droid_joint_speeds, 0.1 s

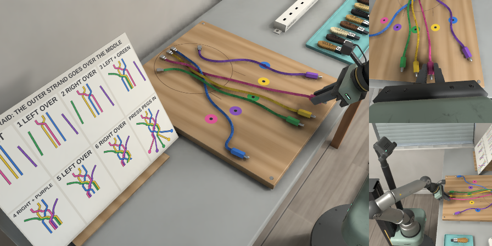R joints -62 -39 -23 138 -45 51 53, 348 83 38, 63 9 -78, 13 -99 -1, 17. Torso joints 245. Camera 184 870 751, 41 -52 -75, -79 -61 0

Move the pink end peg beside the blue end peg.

[-0.08, 0.29, 0.24, -0.63, 0.28, 0.52, 0.14, 1.00, 0.002]
